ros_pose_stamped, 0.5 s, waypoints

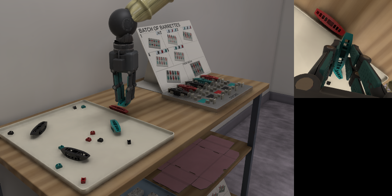R 718 -143 90, 1 1 -100, -96 -27 -1, 23. Base. Camera 157 535 411, 53 -77 -35, -82 -57 -1
pose: {position: {x: 0.7181, y: -0.1431, z: 0.0899}, orientation: {x: -0.796, y: 0.606, z: -0.001, w: 0.006}}
gripper: {position: 0.0228}
base: {forward: 0.0000, left: 0.0000, turn_left: 0.000}

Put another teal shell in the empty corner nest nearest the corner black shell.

pose: {position: {x: 0.6417, y: -0.2642, z: 0.0896}, orientation: {x: -0.462, y: 0.887, z: -0.002, w: 0.002}}
gripper: {position: 0.0000}
